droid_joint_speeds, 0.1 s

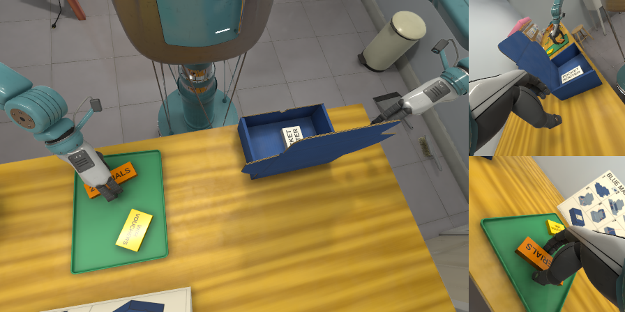R joints 54 73 -80 119 33 -39 49, 435 -292 839, 2 1 -100, 95 32 3, 52, tips 15 13 124, 21 80 125, 4 80 125. L joints 38 71 -28 83 118 -76 -73, 453 406 963, 6 -16 -99, -34 93 -17, 52, tips 15 -13 124, 21 -80 125, 4 -80 126. Torso joints 318. Base. Camera 620 -91 1449, -28 19 -94, 23 97 12

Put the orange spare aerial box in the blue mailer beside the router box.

[0.00, 0.00, 0.00, 0.00, 0.00, 0.00, 0.00, 0.50, -0.002, 0.031, -0.001, 0.000, -0.031, 0.000, 0.000, -0.031, 0.001, 0.00, 0.00, 0.00, 0.00, 0.00, 0.00, 0.00, 0.46, 0.000, 0.000, 0.000, 0.000, 0.000, 0.000, 0.000, 0.000, 0.000, 0.000, 0.000, 0.000, 0.00]
